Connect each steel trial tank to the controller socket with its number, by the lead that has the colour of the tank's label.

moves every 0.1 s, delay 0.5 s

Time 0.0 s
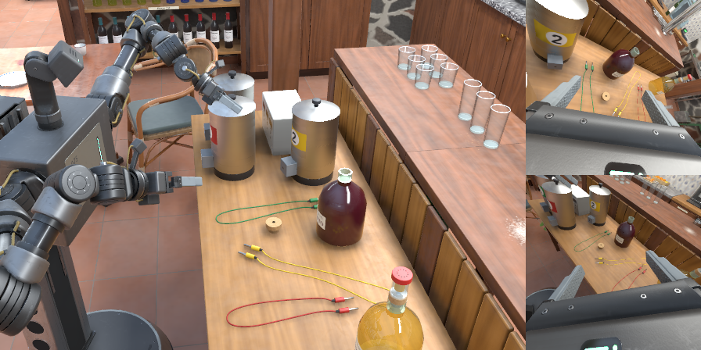C533 R450679519557546568582460459110e384674423 L480699652580554475500458409110e393654722

hold
B500500497
B500500489
B500500477
L500500499 B500500464
R499500498 L500500498 B500500453
B500500444
L500499498 B500500435
R499500499 B500500428
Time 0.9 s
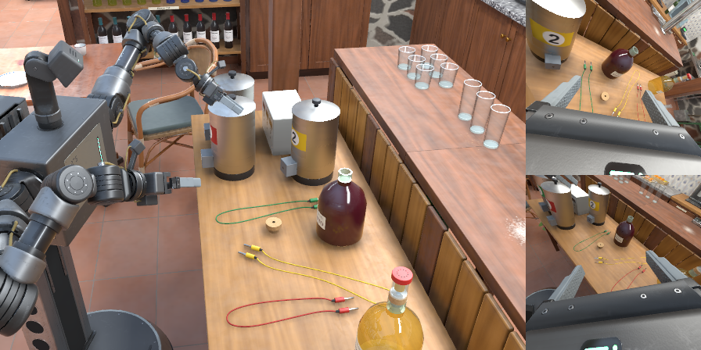C533 R449679517558546567581459457110e383674422 L481699650580554473499458409110e394654722

B500500424
L500500499 B500500421
B500500418
B500500417
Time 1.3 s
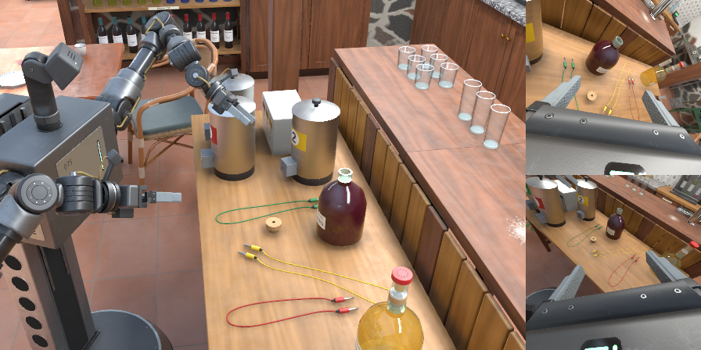C533 R439679503567546558574460446110e363674418 L490699630575554463486458410110e412653714

B500500419
B500500422
B500500428
B500500436
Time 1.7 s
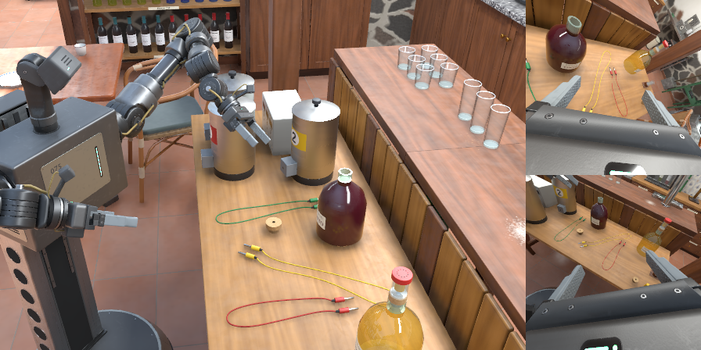C533 R420679483578546542560460431110e328674418 L498699595565554447466458416110e440653696

B500500444
L500500502 B500500453
B500500464
R501499501 B500500475
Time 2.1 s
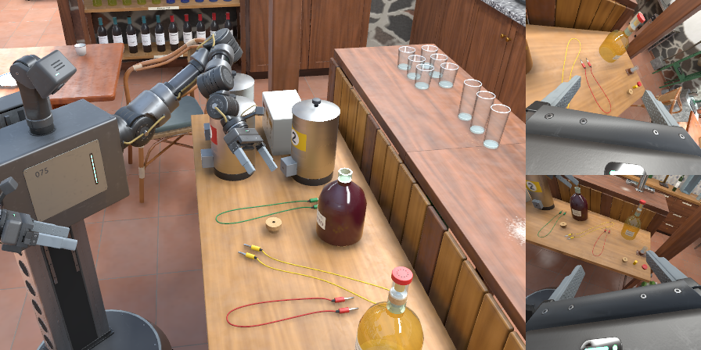C533 R397679468586546523543460419110e292674426 L498699559551554433448458426110e465653670

L501500501 B500500487
R502500501 L501500502 B503500500
B510500513
B519500527
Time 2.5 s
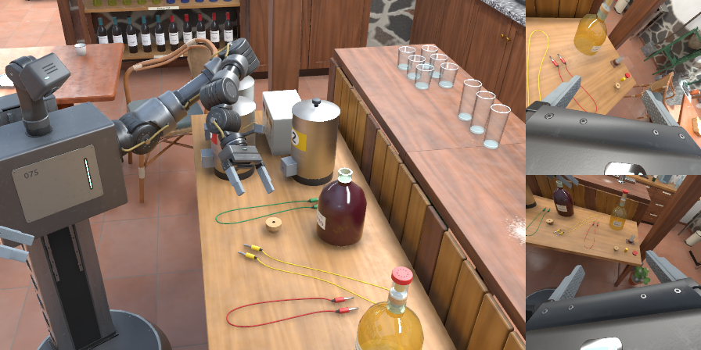C533 R379679461588546509530460414110e267674437 L494699536540554426437458435110e479653649

R503501498 L503502499 B529501540
B538502553
B546503562
R503500500 L502501501 B552503568
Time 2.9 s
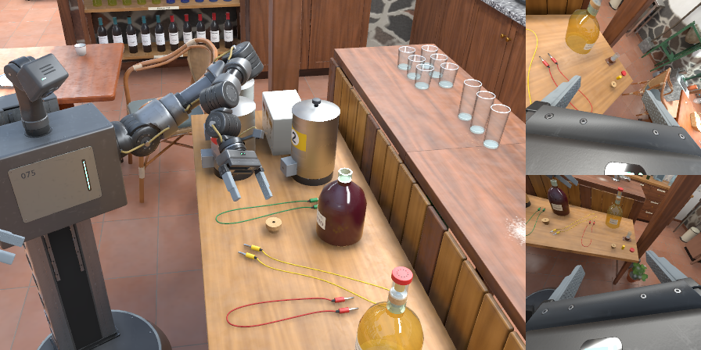C533 R377679460589546506527459413110e261674440 L493699532538554425435458437110e483653642

R502500501 B557504573
B559504577
B560504579
B560504578
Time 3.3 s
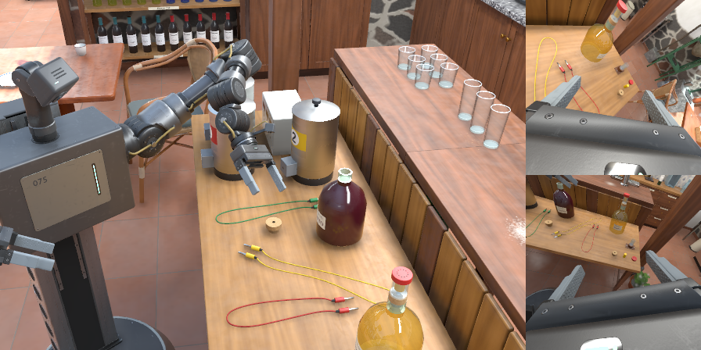C533 R399679455587546517538459417110e283674423 L505699541547554430444458429110e482654649

B557504576
B553504571
B547503562
B540503552
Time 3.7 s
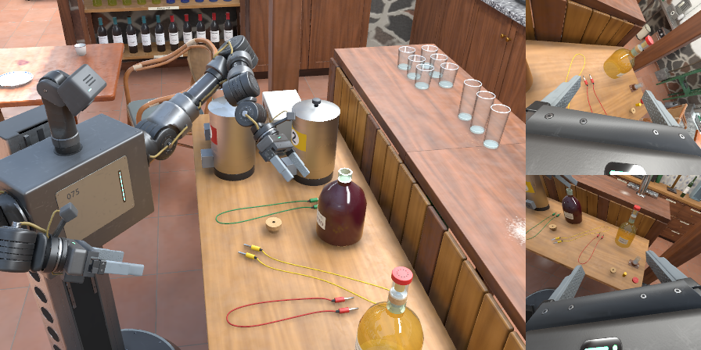C533 R440679451581546536555460427110e332674397 L525699558561554442460458419110e478654659

R498499500 L499499500 B531502540
B522501529
B512501514
R496499498 L498499498
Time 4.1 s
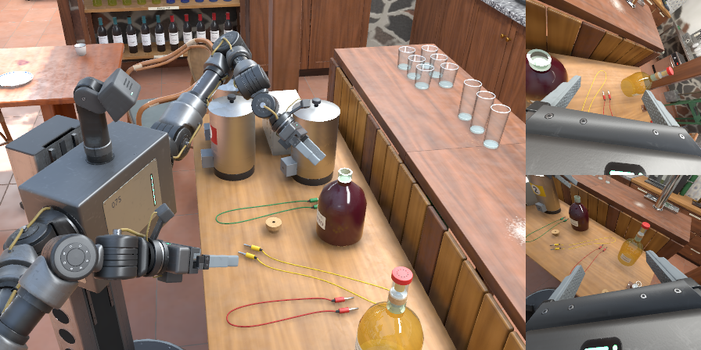C533 R476679456573546551568460439110e387674380 L539699577571554455477458412110e472654668

hold
hold
hold
hold
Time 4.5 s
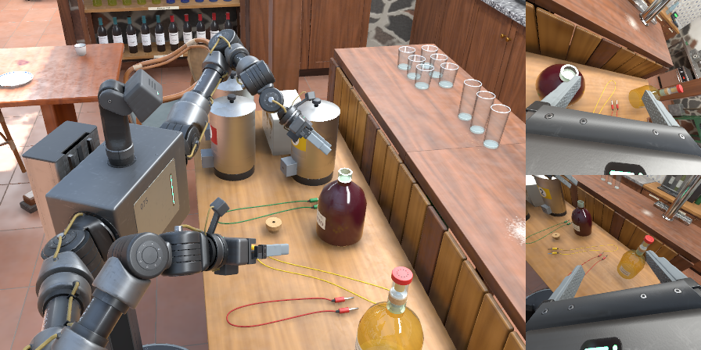C533 R499679463566546559575460448110e420674377 L546699591576554464488458410110e469654673

hold
hold
R499499500 L499499500
hold
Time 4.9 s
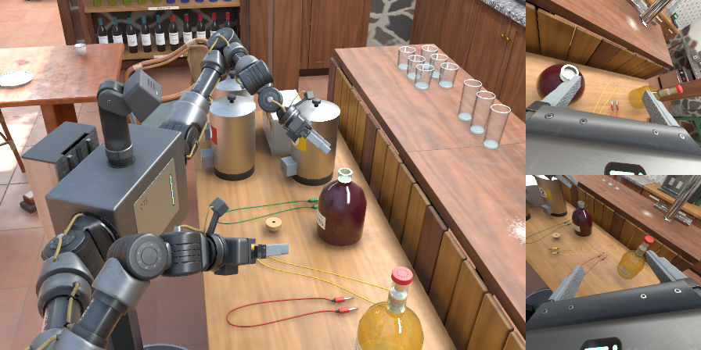C533 R499679463566546560575459449110e421674376 L545699591576554465488458410110e469653673

hold
hold
L498504510501497503496 B500500500
L495509522502495507488
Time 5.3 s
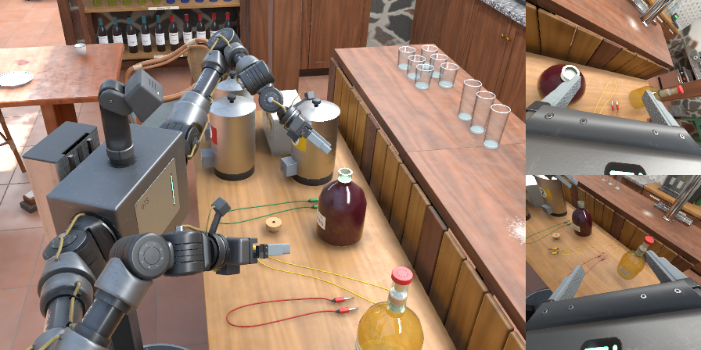C533 R499679463565546560576460449110e422674376 L546699592576554465489458410110e469653673

L490512536502491511500
L485512545502489513479
L477508550502487514500
L471505551501486514468e470508511
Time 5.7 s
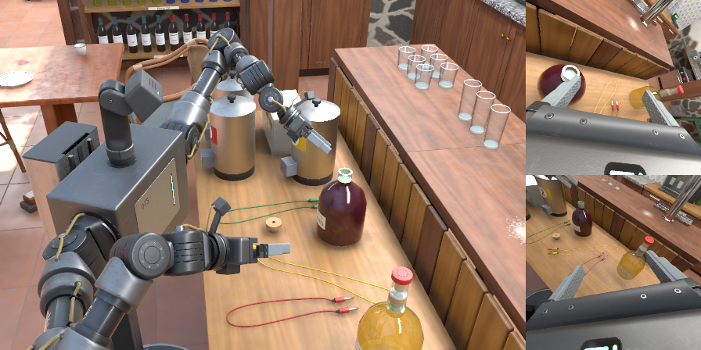C533 R499679464565546560576460449110e422674376 L546699592576554465489458410110e469654673

L465502549501487514500e456495509
L461502547500489512483e443485503
L459507545499492510500e438496505
L460516541497496508489e440512506
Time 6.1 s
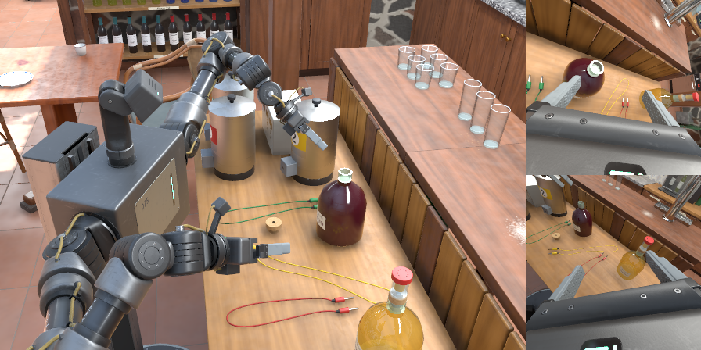C533 R499679464565546560576460449110e422674376 L542703604572564474503459409110e464658676

L467528534495500505500e445528508
L475538527492502502490e446534506
L483547515489503498500
L490551504487503495490
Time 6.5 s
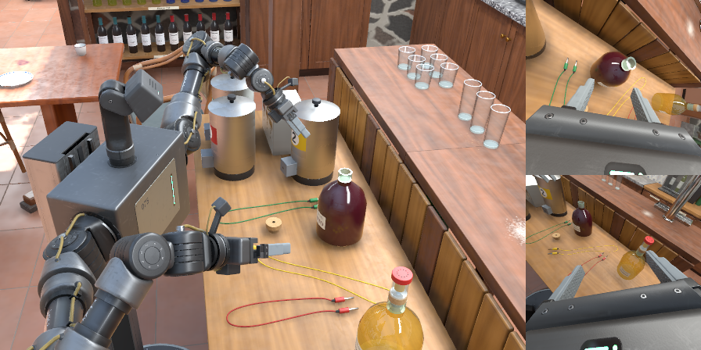C533 R499679464565546560576460449110e422674376 L530705623562577485525462411066e448658680

L500553491487503493500
L508551481488502493500
L516545471491502495500
L520538462495503497500
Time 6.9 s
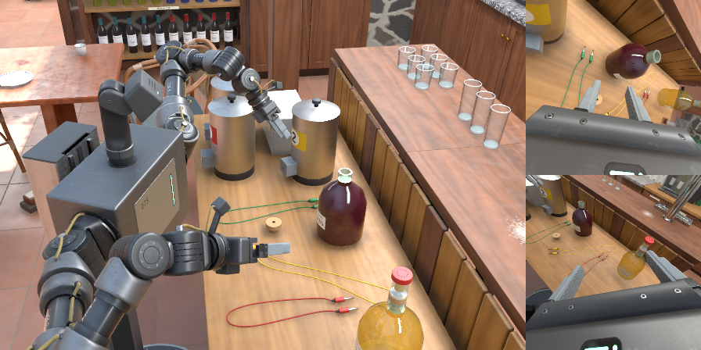C533 R499679464565546560576460449110e422674376 L515717638558579479529456415045e425667683

L522530456498504500500
L522525452500505502500
L521521449501506503500
L519519448502506503500
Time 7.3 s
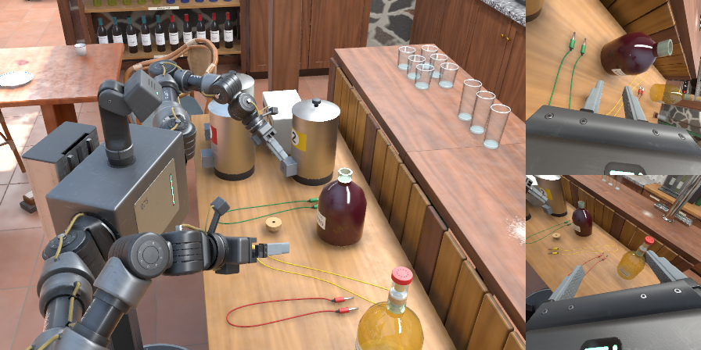C533 R499678464565546560576459449110e422674376 L516737634564568464521440423035e415684684

L517517447503507504500
L514516446503507504500
L512514445503507504500
L510514445504506504500
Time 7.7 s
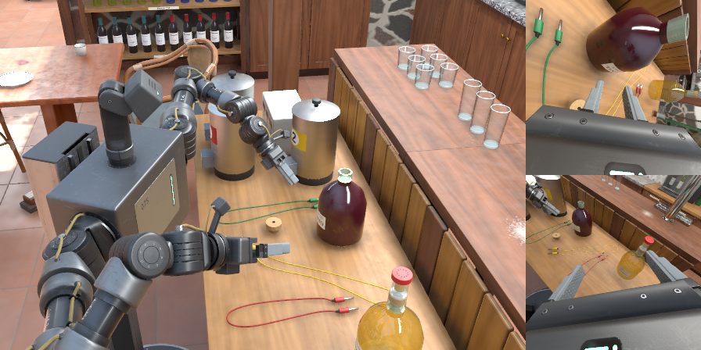C533 R499679464565546560576459449110e422674376 L525748616561567458516438424035e433690686

L510513445504506504500e575503461
L510513445505506504500e573502453
L510513446506505504500e569499444
L510514446507504504500e566497437
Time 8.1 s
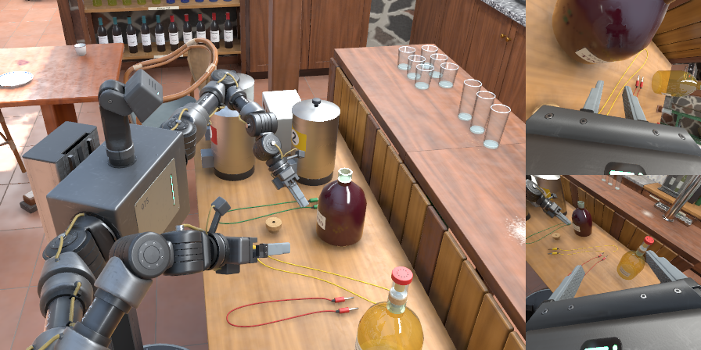C533 R499679464565546560576459449110e422674376 L532755595554571455512441420035e464692683

L514513448509502504500e561493428
L518513449512500503500e558490418
L521513452515498502500e551487409
L523513456517497501500e540485406
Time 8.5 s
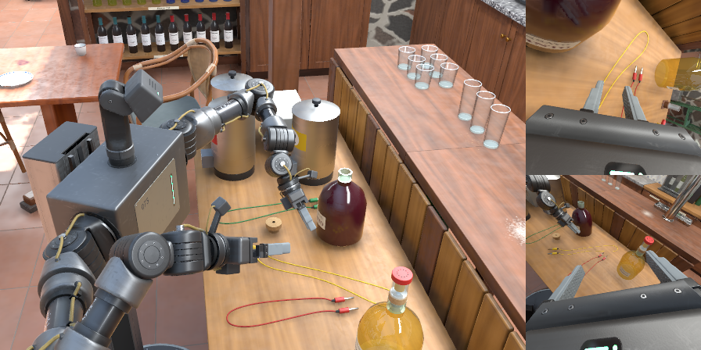C533 R499679464565546560576459449110e422674376 L536761573546577456508447416035e493694668

L522512461519496500500e528484405
L520510466519495499500e518478404
L516509472519495499500e507476412
L513508476517495499500e499479418
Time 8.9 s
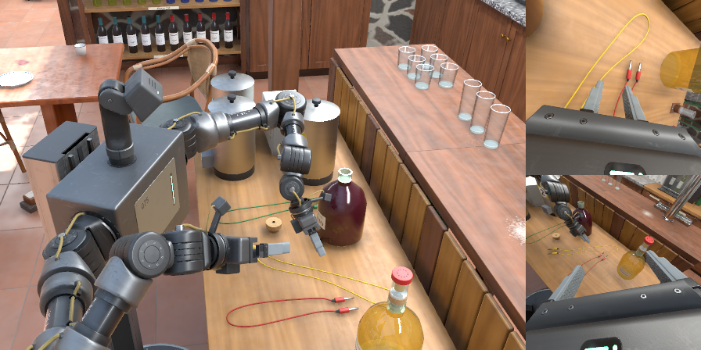C533 R499678464565546560576459449110e422674376 L542766553541585466509459409035e518692640

L507506481513496499500e495488437
L504503487509497499500e494492456
L501502494
hold
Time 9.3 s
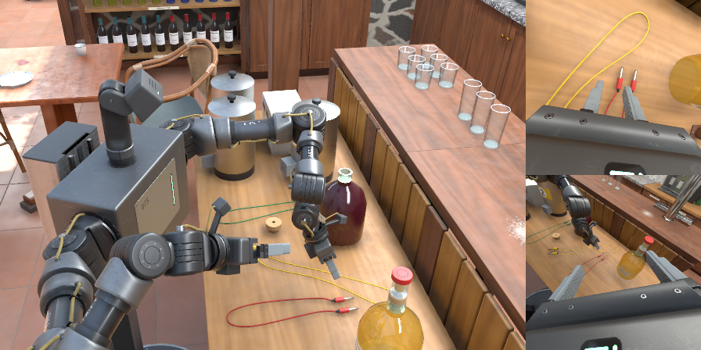C533 R499679463565546560576460449110e422674376 L551771538542590491515483403035e531686603

L500500501500500500500
hold
L500500500
L499504499
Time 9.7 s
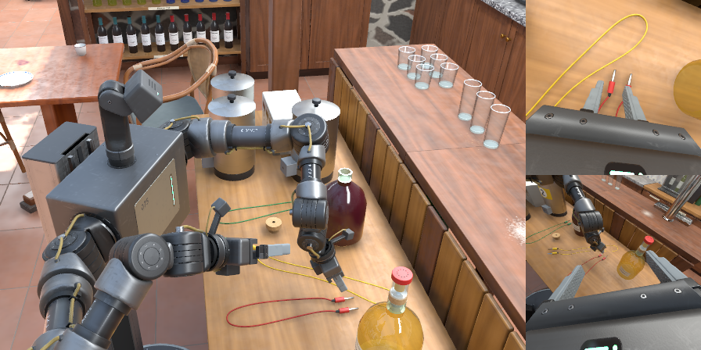C533 R499679463565546560576460449110e422674376 L554773531543590508520499402035e530680577

L499511500500501500500
L500519500500502500500
L500524500501502500500
L500526500501502500500
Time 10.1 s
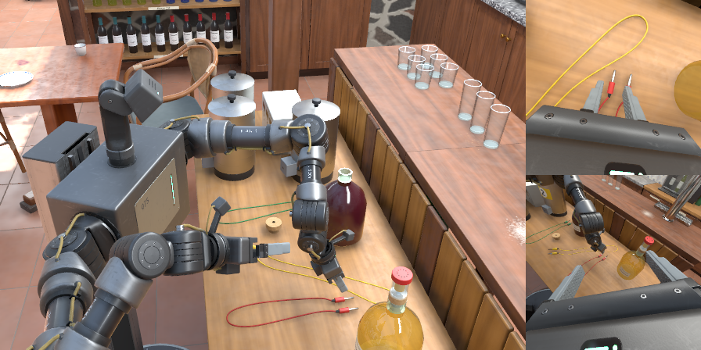C533 R499679464565546560576460449110e422674376 L554774531543590509520500402035e530679575

L500523500
L500517501
L500512501
L500509500
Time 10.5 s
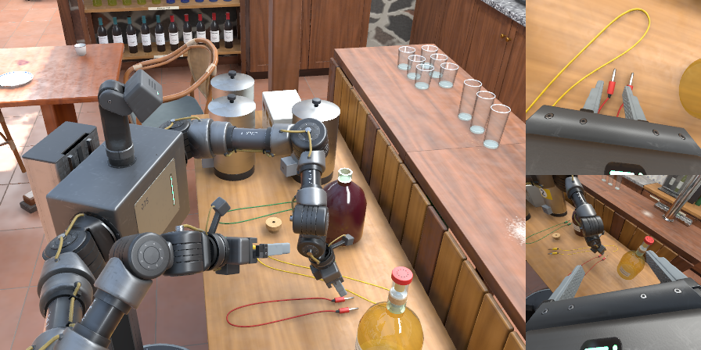C533 R499679464565546560576460449110e422674376 L554779531543590508518500402035e530682575

L500506500
L500503500
hold
L500501500500500500465
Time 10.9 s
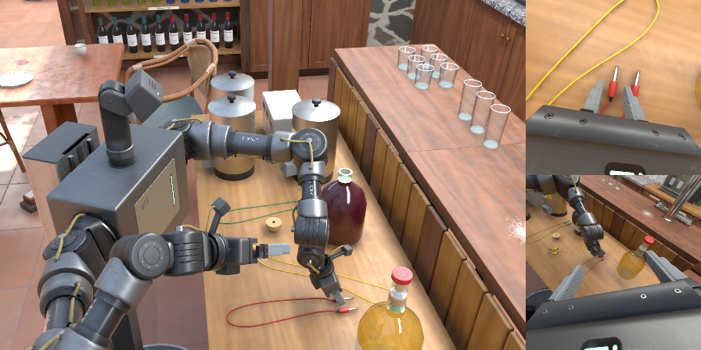C533 R499679463565546560576460449110e422674376 L554787531543590508517501401035e530689574

hold
hold
hold
L500501502500500500500
hold
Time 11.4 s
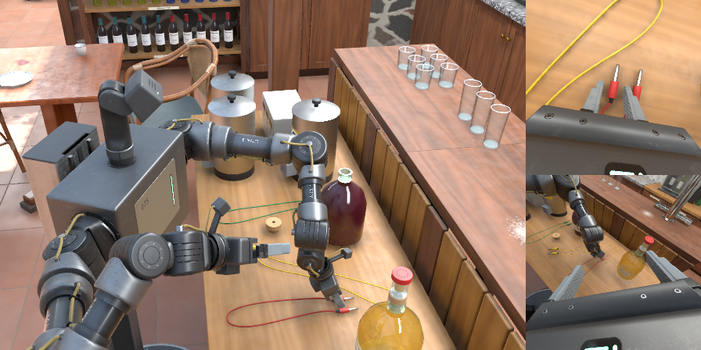C533 R499679464565546560576459449110e422674376 L554789530543590508517501401035e530691574

hold
hold
hold
R508509506499502503495 L498492507497502500500
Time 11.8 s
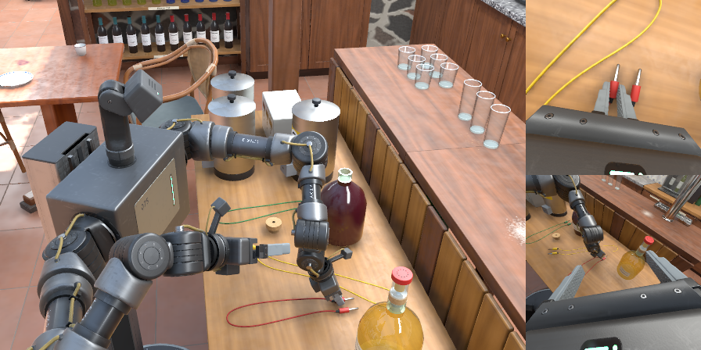C533 R499679463565546560576460449110e422674376 L554789530543590508517500401014e530691574

R517519512497504506485 L496481514494504500500
R528530520495505509500 L493469522491506500500
R533537525494507510474 L489463526491506501500e501470555
R535542526495508511500 L485458529491506501500e497469557
R535543525496508510464 L482458530493505502500e492469557
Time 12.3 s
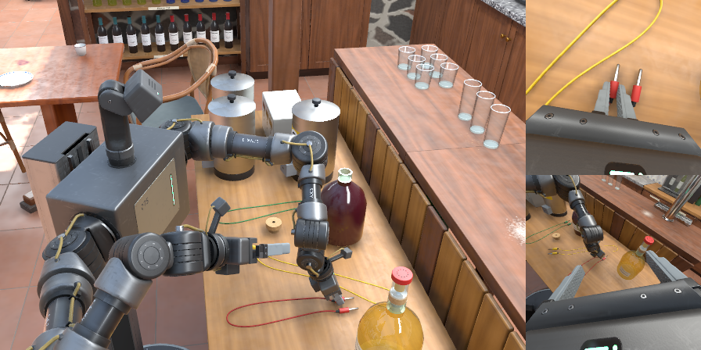C533 R499679463565546560576460449110e422674376 L554789530543590507517500401013e530691574

R534544524496508510500 L478462532494504503500e489474556
R533545525497509509478 L475465532495504505500e485475553
R533544526498509509500 L471468534496503506500e482477551
R532546527498509508487 L468472536498502508500
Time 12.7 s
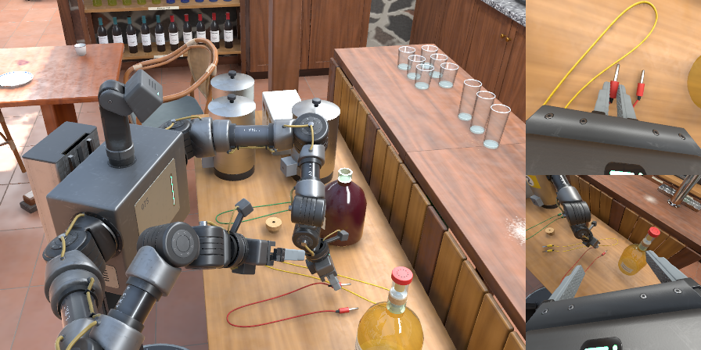C533 R509689470564556553576465446110e438671382 L551779538544590496510490401013e531683591

R531545526499510508500 L465475536499502510500
R529546526500510507485 L465477535500502511500
R528547527501511507500 L469482530500502511500
R527547527501512506500 L475487522500501509500
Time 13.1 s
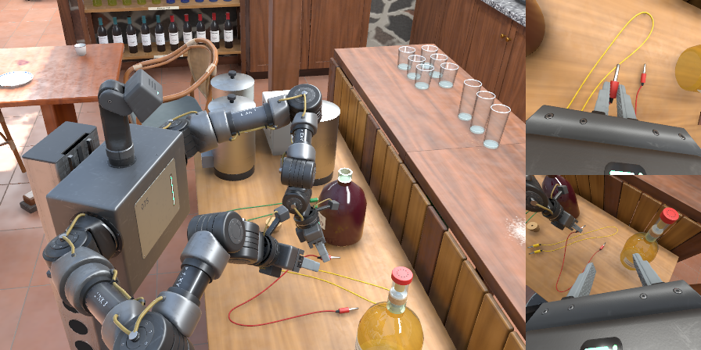C533 R522706480560567543574472439062e458672395 L543763550540590485505482402013e527672613

R526547528502513506500 L486493512
R525548528502514506500 L495497505
R523548528502515507500
R520548529502516507500
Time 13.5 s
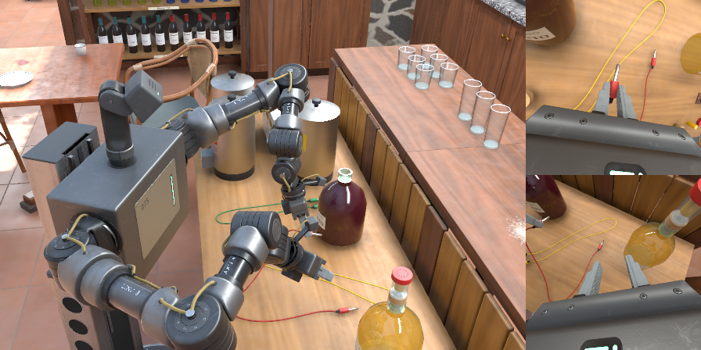C533 R535725490557575534569480430035e474678410 L529753564529594481504479402013e518665633

R518548530503517507500
R516548530503517507500
R513542526504516506500
R510535522503514505500
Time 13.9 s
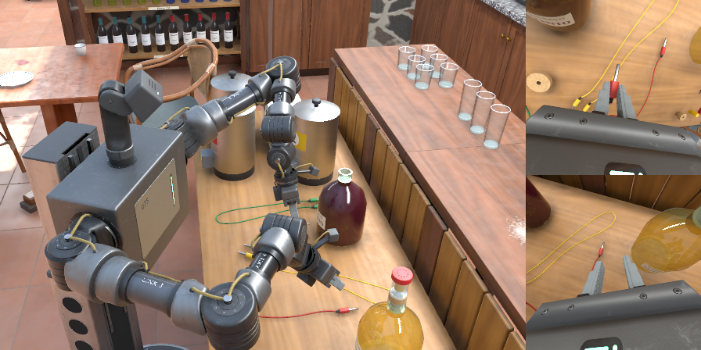C533 R545743502555579526557487419034e485688426 L523750570521596481505479402013e513664641

R506525514502510504500
R503516509501506502500
R501507504501503501500
hold
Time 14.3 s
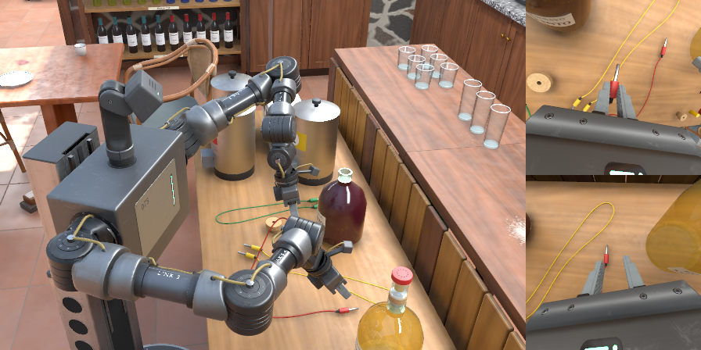C533 R553762513551584517539495408034e492699446 L523750570521596481505480402013e513664641

R500500500
R500500500
hold
R500505500500501500500
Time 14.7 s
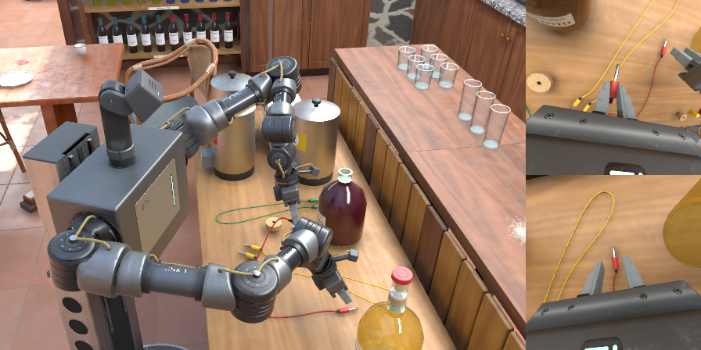C533 R555774520549587512525499403034e493705458 L523750570521596481505480402013e513664641

R500515500500503500500
R500526500500504500500
R501530500500504500500
R501527499500503499500
R500520499
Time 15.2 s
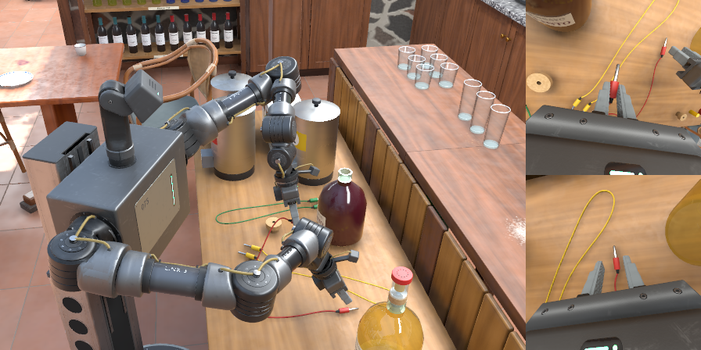C533 R556774521548587512524500403034e493705459 L523750570521596481505480402013e513664641

R499512499
R500506500
R500504500
hold
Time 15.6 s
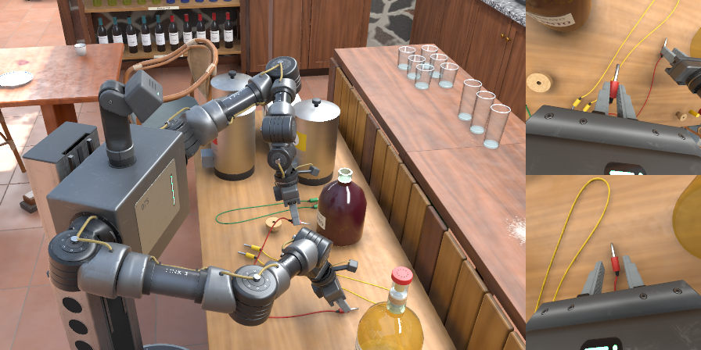C533 R556784521549587510520500402034e492711461 L523750570521596481505480402013e513664641

hold
R500501500500500500466
hold
hold
